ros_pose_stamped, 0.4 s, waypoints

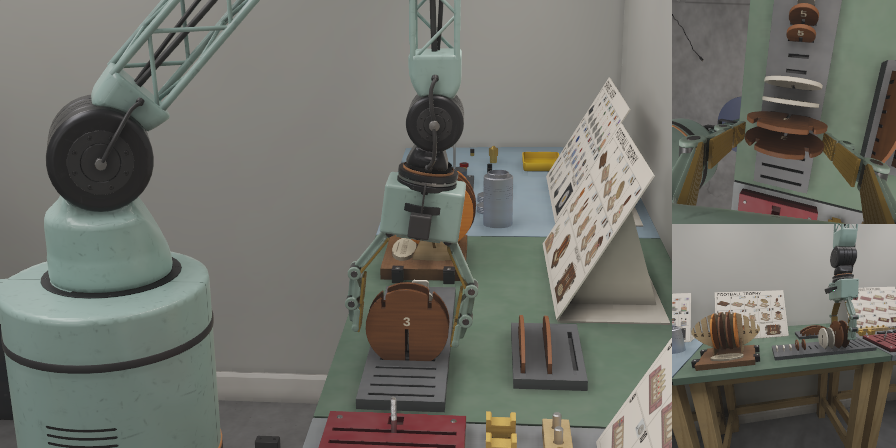R 203 -406 53, 0 14 -99, -1 -99 -14, 143. Base. Camera -1321 -517 700, 95 13 -29, 13 -99 -3
pose: {position: {x: 0.2033, y: -0.4061, z: 0.0530}, orientation: {x: -0.997, y: 0.006, z: 0.002, w: 0.071}}
gripper: {position: 0.1426}
base: {forward: 0.0000, left: 0.0000, turn_left: 0.000}

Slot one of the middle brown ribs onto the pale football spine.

pose: {position: {x: 0.2034, y: -0.4064, z: 0.0530}, orientation: {x: -0.997, y: 0.006, z: 0.002, w: 0.071}}
gripper: {position: 0.1026}
base: {forward: 0.0000, left: 0.0001, turn_left: 0.000}
